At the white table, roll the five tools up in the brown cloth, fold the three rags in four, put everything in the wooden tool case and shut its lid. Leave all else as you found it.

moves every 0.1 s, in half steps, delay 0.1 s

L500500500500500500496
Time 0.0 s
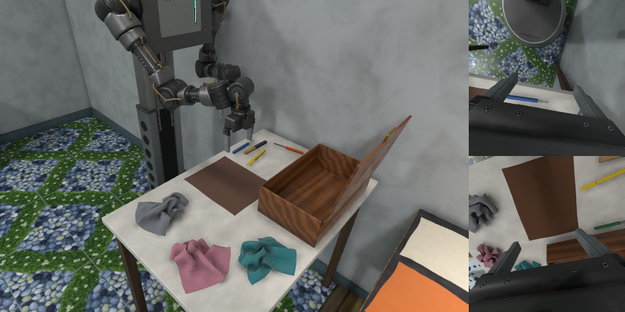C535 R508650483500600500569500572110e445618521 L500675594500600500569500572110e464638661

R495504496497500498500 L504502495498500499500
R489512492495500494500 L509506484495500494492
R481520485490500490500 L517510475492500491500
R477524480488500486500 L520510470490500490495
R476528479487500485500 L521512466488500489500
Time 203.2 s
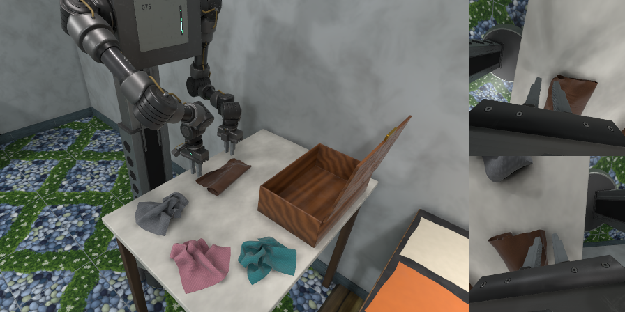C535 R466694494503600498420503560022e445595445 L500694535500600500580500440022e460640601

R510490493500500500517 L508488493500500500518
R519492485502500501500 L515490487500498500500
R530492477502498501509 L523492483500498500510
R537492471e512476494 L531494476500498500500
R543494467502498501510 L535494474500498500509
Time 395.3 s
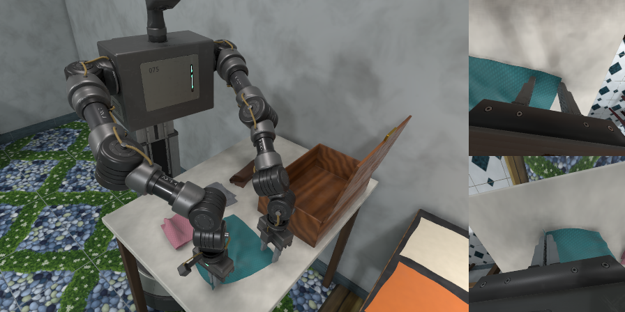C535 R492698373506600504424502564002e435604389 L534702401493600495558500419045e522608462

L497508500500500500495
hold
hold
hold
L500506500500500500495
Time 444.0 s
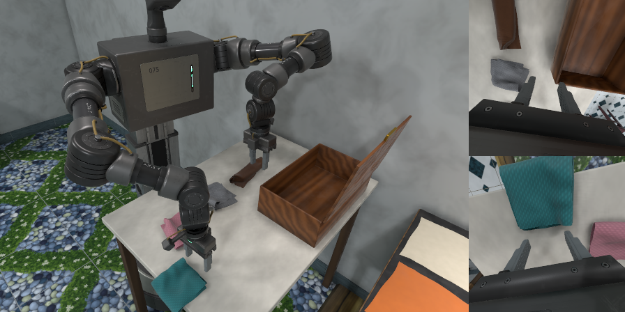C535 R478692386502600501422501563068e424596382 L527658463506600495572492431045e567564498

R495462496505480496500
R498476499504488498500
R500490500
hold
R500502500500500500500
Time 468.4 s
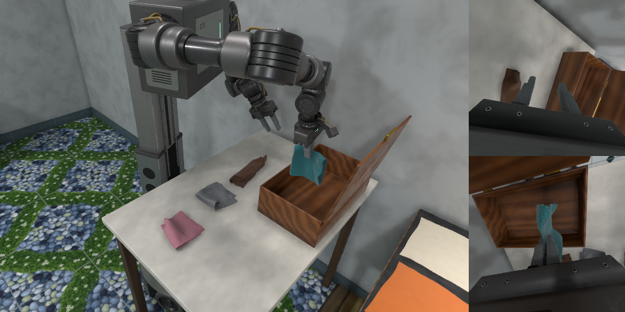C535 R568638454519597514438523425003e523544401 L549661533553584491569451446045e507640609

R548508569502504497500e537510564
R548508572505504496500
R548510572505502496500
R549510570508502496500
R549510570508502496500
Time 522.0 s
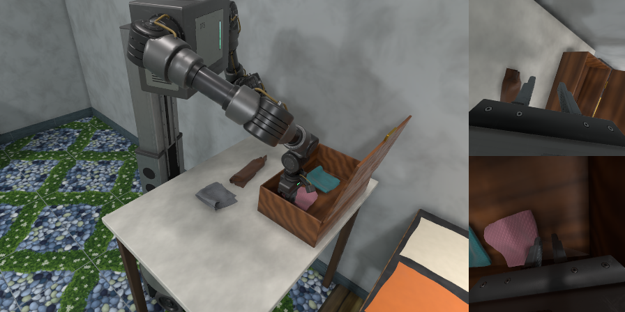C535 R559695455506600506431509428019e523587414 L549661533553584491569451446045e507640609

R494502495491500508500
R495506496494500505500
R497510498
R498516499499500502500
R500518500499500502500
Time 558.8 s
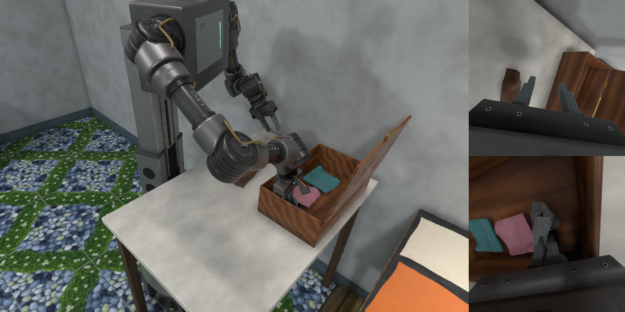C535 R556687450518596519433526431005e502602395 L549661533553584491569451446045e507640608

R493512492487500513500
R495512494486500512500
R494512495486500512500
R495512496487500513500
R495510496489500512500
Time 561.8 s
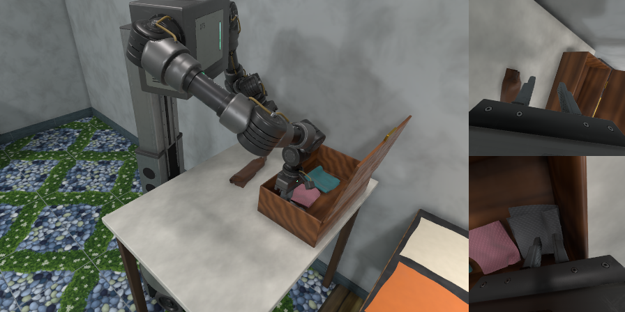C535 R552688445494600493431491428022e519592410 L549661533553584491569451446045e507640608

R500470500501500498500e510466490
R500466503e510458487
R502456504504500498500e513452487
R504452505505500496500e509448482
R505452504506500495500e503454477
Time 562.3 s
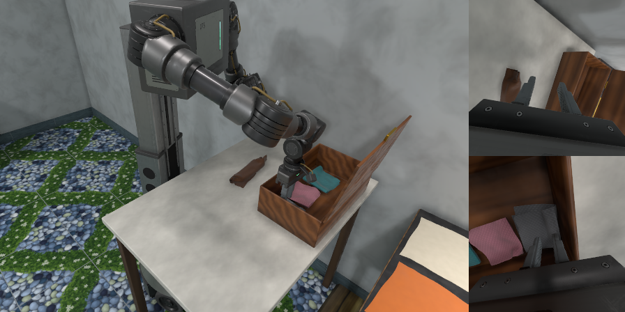C535 R552680446495600495431493428022e522583408 L549661533553584491569451446045e507640608

R505454506506500495500
R505458506506500495500
R504466505
R502482501502500497500
R502492501
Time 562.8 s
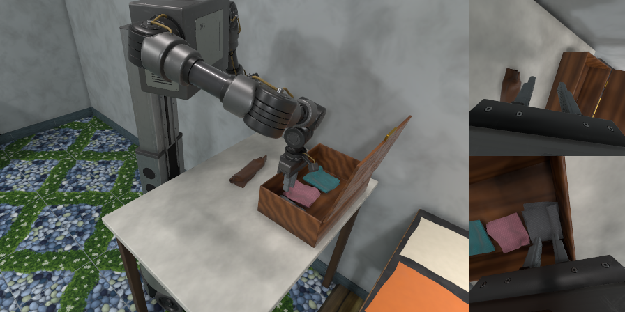C535 R553669447500600500431499428022e522574403 L549661533553584491569451446045e507640608

hold
hold
hold
R487498513500510500506
R473494525500522500512e504498505
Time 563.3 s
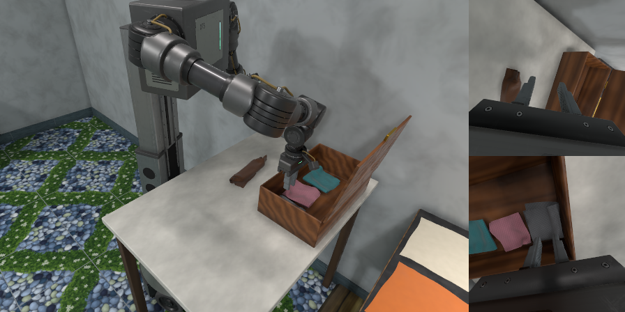C535 R552668448500600500429500429022e522574402 L549661533553584491569451446045e507640608

R461492538498530499500e510490513
R456490542498534499509e515482519
R452490546500536497500e517482523
R449488547500540497506e521478529
R451490548498540499500e522488534
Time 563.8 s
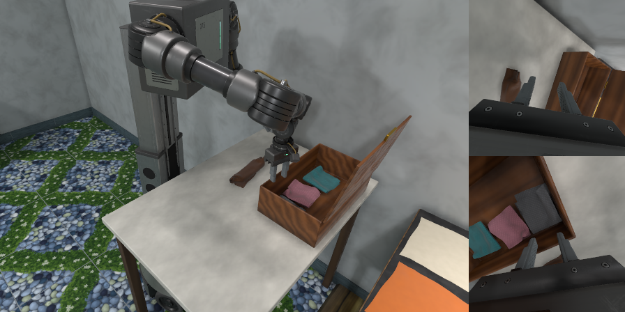C535 R543666457502600499414501449046e524571405 L549661533553584491569451446045e507640608

R453492545498540499505e522488537
R456496542500538500500e518498536
R458498538500536500505e518496536
R459502537502534501500e513506535
R463504535502534501504e512508534 L498502499499500502504
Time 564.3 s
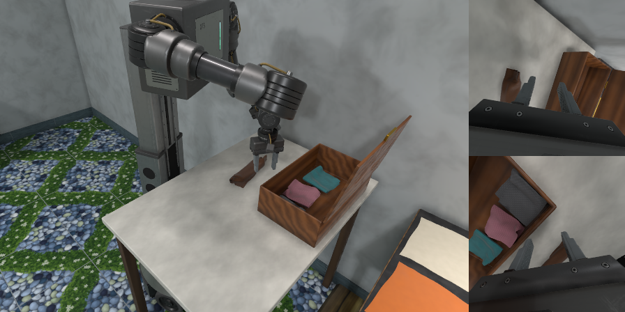C535 R531665468502600498402502482056e530569416 L549661533553584491569451446045e507640608

R463510535502534501500e512508537 L496508499500504507500
R465514533502534501505e514502541 L493516500497506513507
R463516535502532501500e512508540 L490526500496510522500
R463518535502532501504 L487534500495512526504
R466520532502532501500 L487538500497514528500
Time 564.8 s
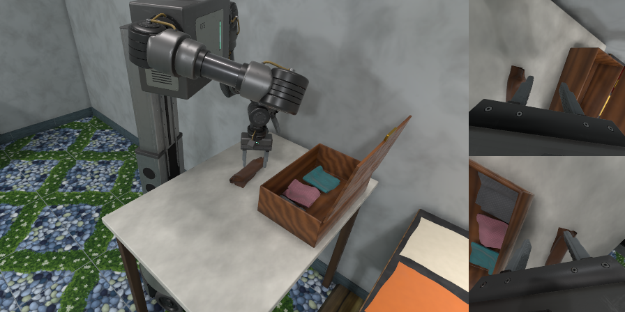C535 R523668476501600498400501508069e532571423 L547665533542590487571458443056e501641609

R468522529502530501504 L486540499497514528503
R469524527502528501500 L486542499499510527500
R471524525502528501505 L486542499502508524500
R473524525502528501500 L489538502505504519500
R479524521502524501503 L489536502506502515504
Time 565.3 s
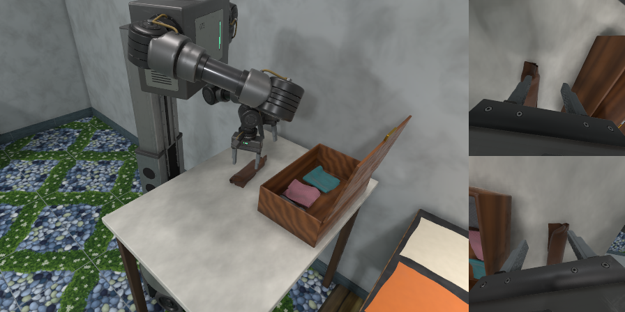C535 R516673483500600499406500533078e532579430 L544675533520597483573474437059e481646595

R480526520500522500500 L490532503509500512500
R482528517500522500503 L492534501510500510500
R483530515500520500500 L493532500512500511500
R485534513500518500503 L492534501510498510503
R486536515501518498500 L492532501510498510500
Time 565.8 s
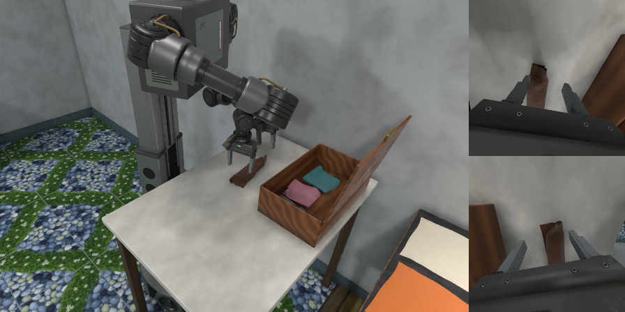C535 R511681488499600500414500551087e530589435 L541684533509599492575488435066e482647590

R486540512500518500504 L492532501510498510500
R489538512500516500500 L493526500508500509500
R490536510500514500500 L493524500507500508504
R491530508501512498500 L494522501505500506500
R492522507500510500500 L494518501505498506500
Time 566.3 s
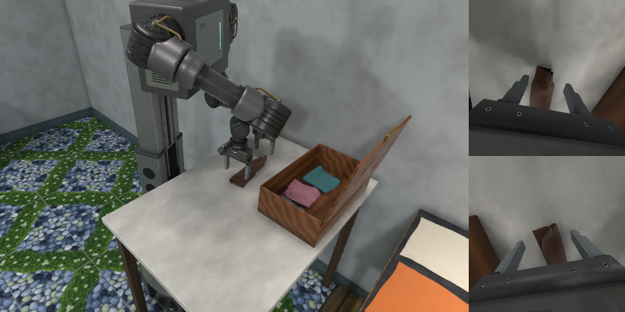C535 R508690490500600500421500562091e527596437 L540690534502600498576497435070e484647588

R495514504 L497510500
R499506502500502500503
hold
hold
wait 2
R499510502e500500503 L500510500
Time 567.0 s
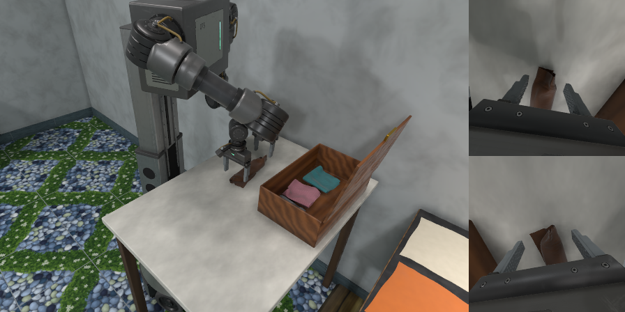C535 R507692491500600500423500564094e526599438 L539692534500600500577500436070e484647587

R499520502 L498522499
R499530502 L498532499
R499532502 L498534499
R500530500501500498500 L498530499501500498500
R500526500 L497526500
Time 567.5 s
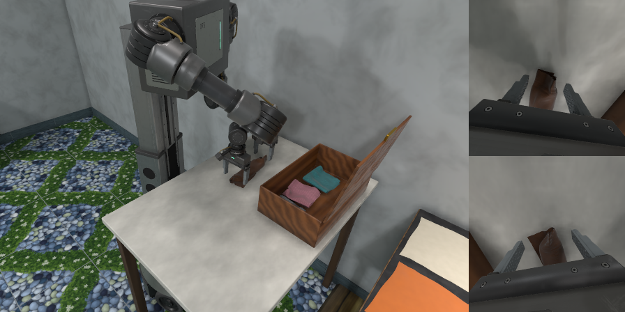C535 R507697491500600500423500564094e524601439 L539697534500600500577500436070e483647586

R500520500 L497520500
R502514501 L498516499
R502510501 L500510500
R500508500 L500508500
hold
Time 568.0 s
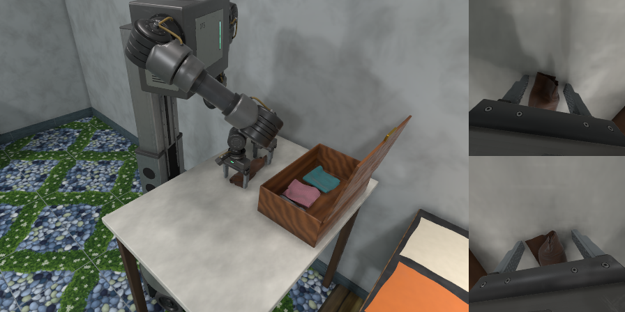C535 R508702492500600500423500564094e522604438 L539702534500600500577500436070e482647586

hold
R500500500
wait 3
R500502500 L500502500
hold
L500504500
R499502502500500500494 L500502500500500500496
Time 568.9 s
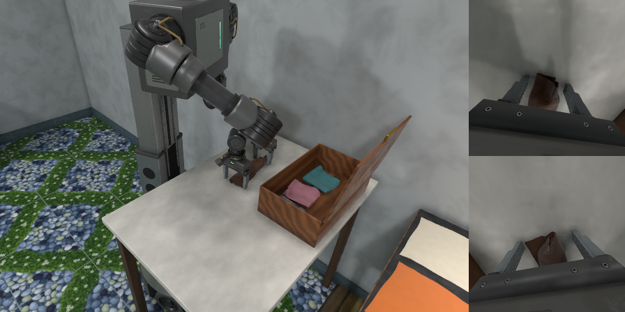C535 R507703492500600500423500564094e522605438 L539703534500600500577500436070e482647586

L500502500
L500502500
R500502500 L500504500
R500502500500500500495 L500504500500500500496
L500502500
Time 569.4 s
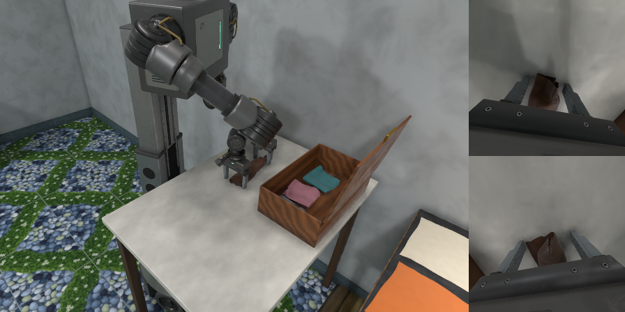C535 R507703492500600500423500564088e522605439 L539703534500600500577500436066e482647585

hold
hold
R497500500502500501494 L500502500500500500496
hold
hold
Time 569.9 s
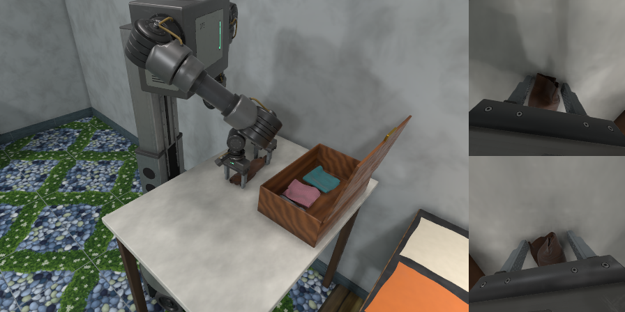C535 R507703492500600500423500564077e522605439 L539703534500600500577500436059e482647585

R500502500
R500502500500500500495 L500502500500500500496
hold
hold
hold
R499500502499500502494 L500502500500500500496
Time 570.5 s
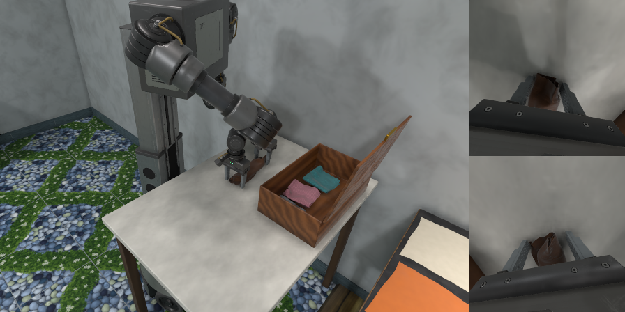C535 R507703492501600500423500564073e522605439 L539703534500600500577500436055e482647585

hold
R499502502
hold
R500502500502500501495 L500502500500500500496
hold
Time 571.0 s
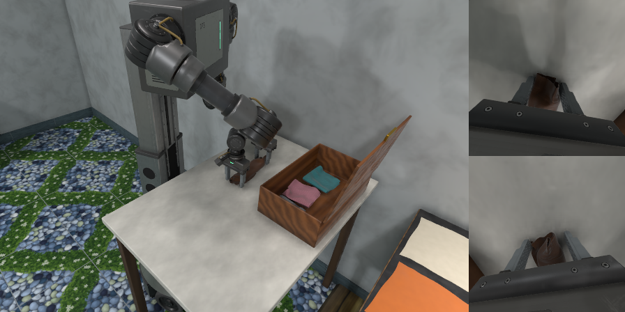C535 R507703492500600499423500564067e522606439 L539703534500600500577500436051e482647585

R500500500
hold
R499502502500500500494 L500502500500500500496
hold
hold
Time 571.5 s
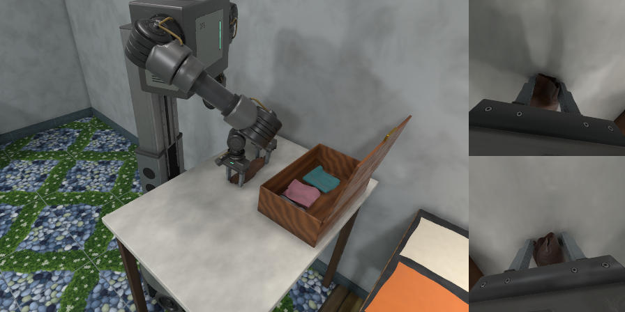C535 R507703492500600500423500564056e522606439 L539703534500600500577500436043e481647585

hold
R500500500500500500495 L500502500500500500496
R499500502
R499502502
hold
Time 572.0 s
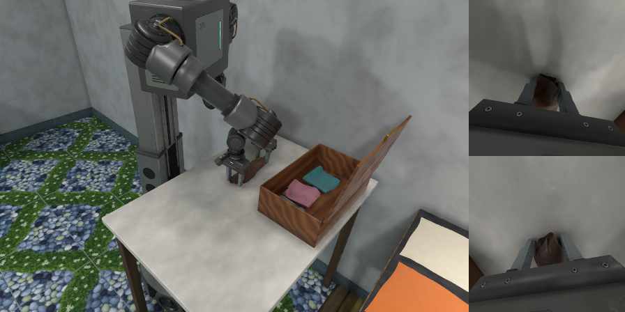C535 R507703492500600500423500564051e522606439 L539703534500600500577500436039e481647585

R500500500502500501494 L500502500500500500496
hold
R500502500
hold
R497502500500500500495 L500502500500500500496
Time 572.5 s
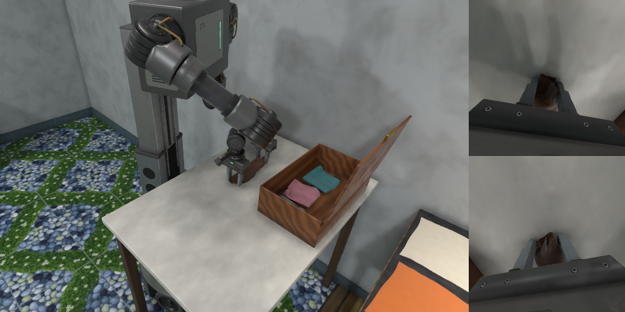C535 R507703492500600500423500564045e522606439 L539703534500600500577500436035e481647585

hold
hold
hold
R500500500
hold
R500502500 L500500500
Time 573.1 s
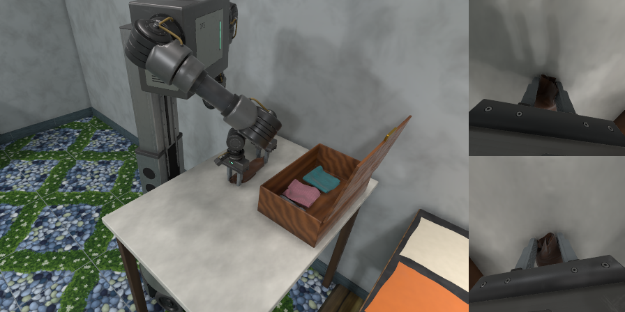C535 R506703492500600500423500564040e521606439 L539703534500600500577500436031e481647585

hold
L500502500
hold
R500502500
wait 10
R500500500
hold
hold
R500502500
hold
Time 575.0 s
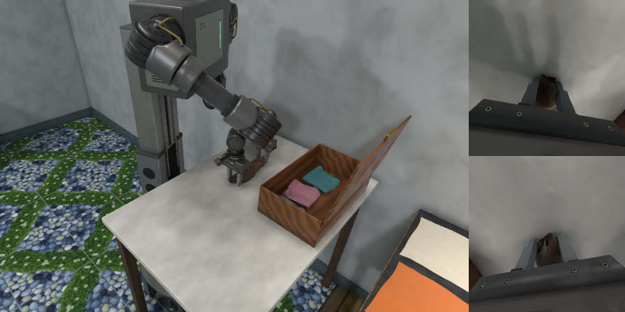C535 R506703492500600500423500564040e521606439 L539703534500600500577500436031e481647585

hold
hold
hold
hold
R500500500
hold
R500502500
hold
hold
hold
hold
R500500500
hold
R500502500
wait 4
R500500500
hold
R500502500
hold
hold
hold
R500500500500500500493 L500502500500500500496
hold
R500502500
hold
hold
hold
R500502500500500500495 L500502500500500500497
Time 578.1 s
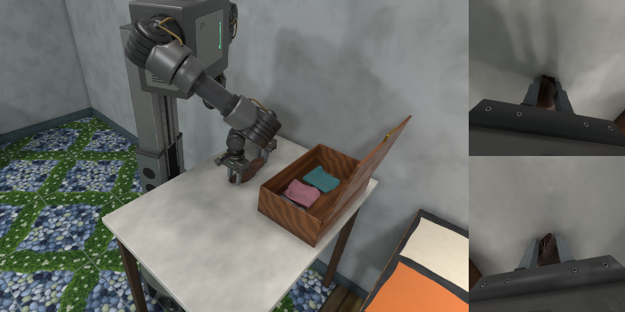C535 R506703492500600500423500564033e521606439 L539703534500600500577500436027e481647585

hold
hold
hold
R500500500500500500495 L500502500500500500495
hold
R500502500
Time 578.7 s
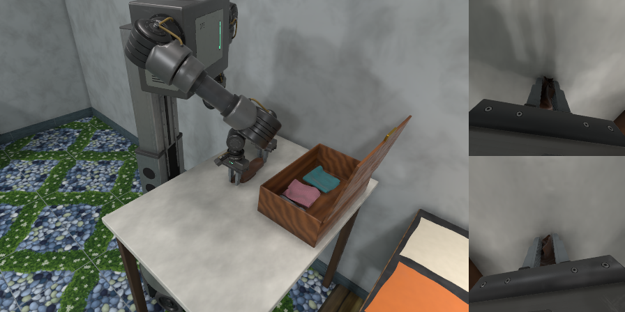C535 R506703492500600500423500564023e521606439 L539703534500600500577500436020e481647585

hold
R500502500500500500494 L500502500500500500497
hold
R500500500
hold
R500502500500500500495 L500502500500500500495
hold
